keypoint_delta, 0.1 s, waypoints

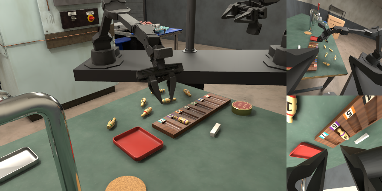R 57 316 658, 18 80 -57, 97 -5 24, 29. L 325 116 919, -88 28 -38, -42 -10 90, 66. Camera 399, -2 41 91, 100 5 0

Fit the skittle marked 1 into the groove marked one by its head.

R494500506485504504495501495 L500498500500503500499502500
